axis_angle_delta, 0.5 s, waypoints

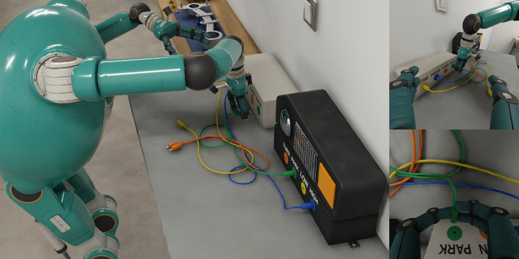R 537 -11 34, 13 2 -99, -16 99 0, 5, tips 0 -12 129, 12 9 130, -12 11 131. L 412 195 177, 64 -74 -22, -76 -65 -2, 126, tips 0 75 145, 12 -74 147, -12 -74 147. Base. Camera 249 -1658 1097, 7 83 -55, 99 -11 -4

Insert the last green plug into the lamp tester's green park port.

right position: 2.6 0.3 0.0; rotation: 0.31 -0.95 0.00 0.5; gripper: 0.0; thumb: 0.0 2.0 -1.5; index: 0.0 -1.6 -1.0; middle: 0.0 -1.9 -1.2
left position: 0.0 0.0 0.0
base: 0.0 0.0 0.0
